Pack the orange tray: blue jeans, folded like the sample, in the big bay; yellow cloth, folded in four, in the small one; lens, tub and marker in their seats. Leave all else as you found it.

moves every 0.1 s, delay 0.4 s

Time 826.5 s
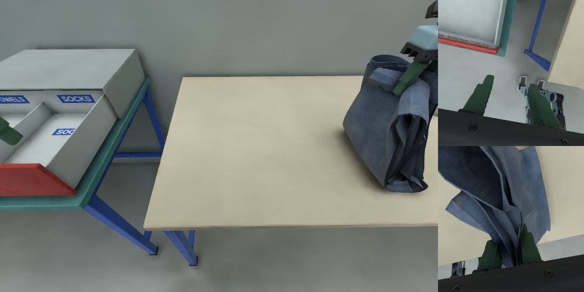C549 R612554339505600500600495502023e624519265 L409552298500600509600500500050e359526241 E500548

R513492499e498491498
R504495499500500500500
hold
hold
R499498500
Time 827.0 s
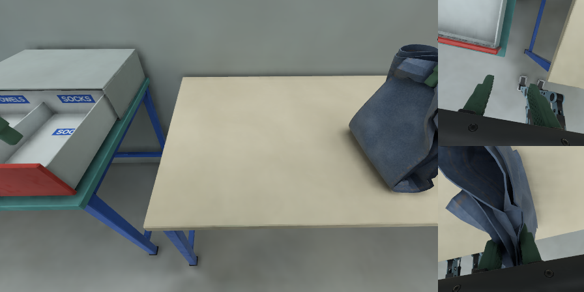C549 R624549338505600500600495502023e624516264 L409552298500600509600500500050e359526241 E500548

hold
hold
R500495499e499494499 L500497500e500493497
R500488499e497483497 L500490499e501481493
R500479499e495471496 L500482499501500500500e502469490
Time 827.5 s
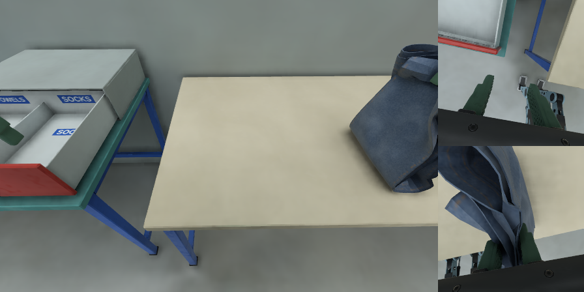C549 R624549338505600500600495502023e624516264 L409552298500600509600500500050e359526241 E500548

R499472499501500500500e494464495 L499476499e502461488
R499467499e492462495 L499471499501500500500e504456488
R499465499501501499500e491463496 L499469498e505456488
R499468499e491466497 L500471498e505458489
R500471499501500500500e492468497 L500474499e505459489
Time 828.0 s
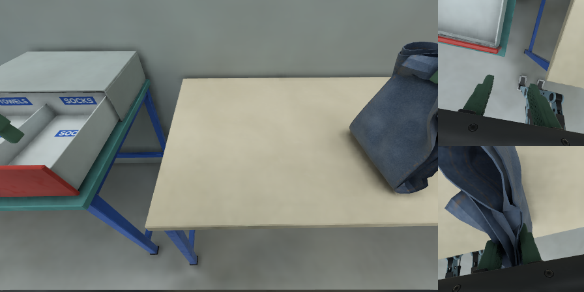C549 R625548339505600500600495502023e622511264 L409552299500600509600500500050e360519239 E500548

R500475499e492471497 L500478500501500500500e505461490
R500477499e491472498 L500479499e506462489
R500478499e490475499 L499480499e507462490
R499479500e488477500 L499481499e508461491
R499481500e485478502 L500483500499500500500e510459491
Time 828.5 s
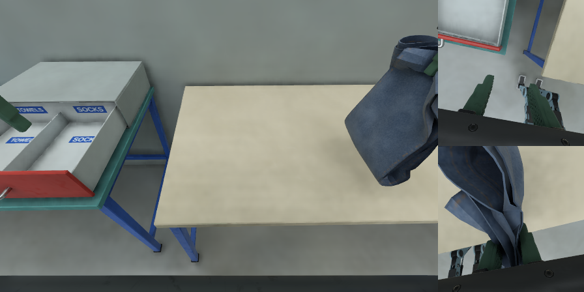C549 R625547346505600502600495501023e618507269 L409551306500599510600500500050e362511240 E500548

R499488501499500500500e483483504 L500488501e512459493
R500498502498500499500e485494507 L499497502498500500500e511470497
R499504503e492501506 L499503502e507485500
Re498503504
R500496500 L500498500
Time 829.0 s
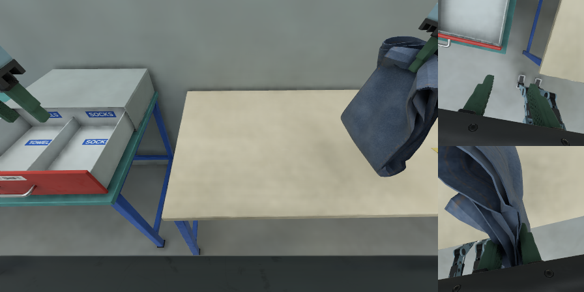C549 R624550357505600502600495501023e611510281 L409555317500599510600500500050e367504246 E500548

hold
hold
hold
hold
hold
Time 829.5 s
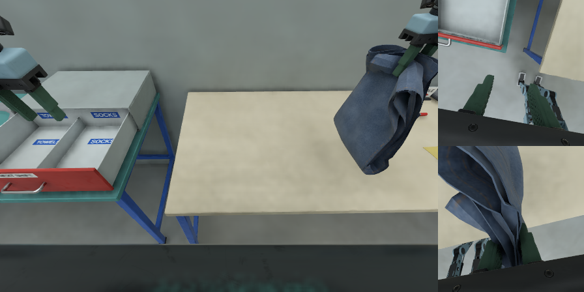C549 R625555361506600500600494501023e609513286 L408559321500600508600500500050e369503249 E500548

R499496499500500500500
hold
hold
hold
hold
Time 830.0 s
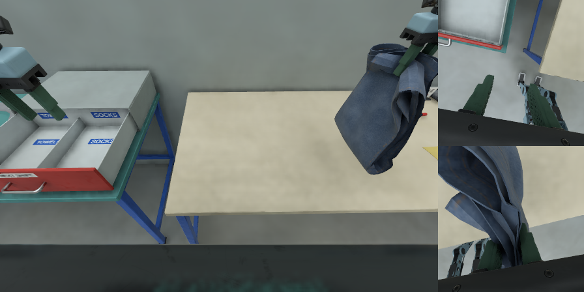C549 R625555361506600500600494501023e609513286 L409559321500600508600500500050e369503249 E500548

hold
hold
hold
hold
hold
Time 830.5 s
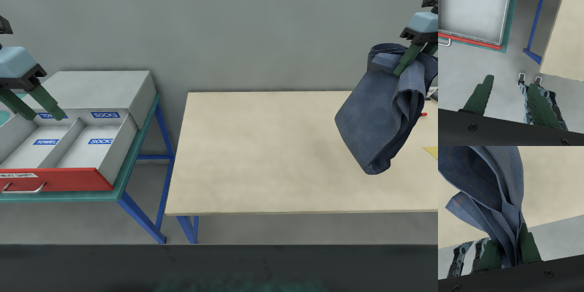C549 R624555361506600500600494501023e609513286 L409558321500600509600500500050e369503249 E500548

hold
hold
hold
hold
hold
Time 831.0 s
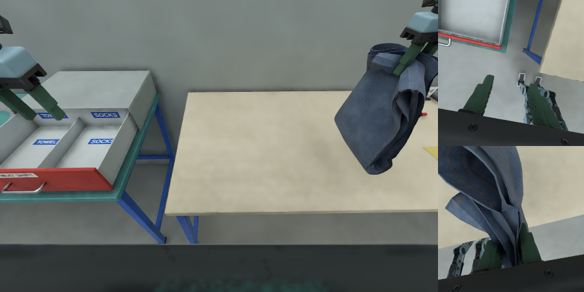C549 R624555361506600500600494501023e609513286 L409558321500600509600500500050e369503249 E500548

hold
hold
hold
hold
hold
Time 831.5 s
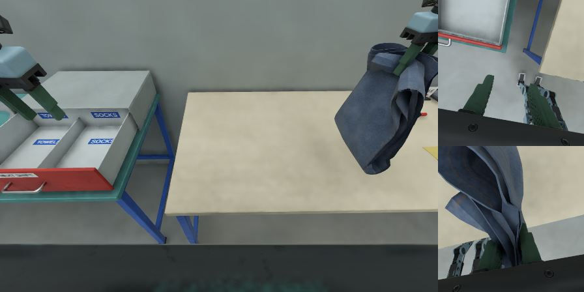C549 R624555361506600500600494501023e609513286 L409558321500600509600500500050e369503249 E500548

hold
hold
hold
hold
hold
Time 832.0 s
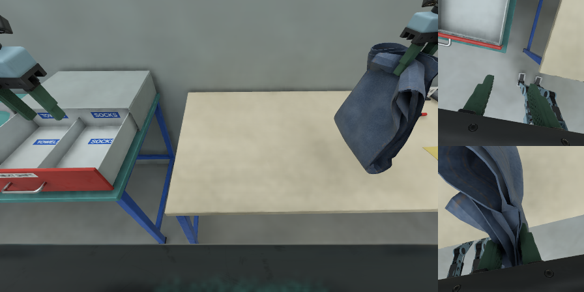C549 R624555361506600500600494501023e609513286 L409558321500600509600500500050e369503249 E500548

hold
hold
hold
hold
hold
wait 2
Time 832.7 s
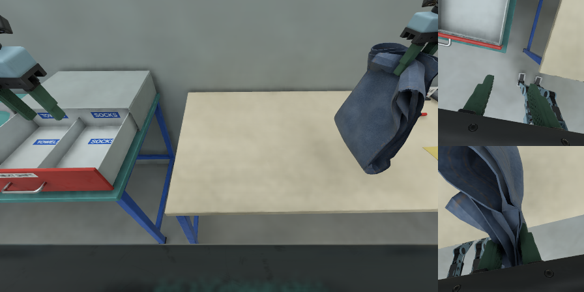C549 R624555361506600500600494501023e609513286 L409558321500600509600500500050e369503249 E500548

hold
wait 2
B500499500
B500496500
B500493500
B500491500
